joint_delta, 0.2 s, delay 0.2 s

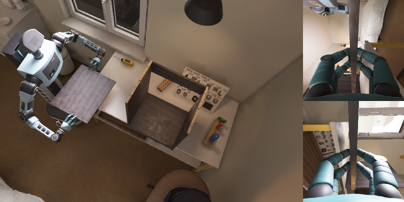R joints -18 34 20 93 127 -90 -94, 370 -277 823, 25 97 0, 0 0 100, 7, tips 19 -12 130, 19 12 130, -19 11 131, -19 -12 131. L joints -18 49 -2 101 137 -85 -102, 319 194 823, -7 -100 0, 0 0 -100, 7, tips 19 12 130, 19 -11 131, -19 -11 131, -19 13 131. Torso joints 599. Base. Camera 1026 -656 2448, -4 41 -91, 96 28 8

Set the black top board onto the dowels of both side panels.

R497506500504507502499493t500536471i500452452m500452450r500550449 L498502504502502496499493t500464473i500547451m500548450r500451449 T510 B500500500
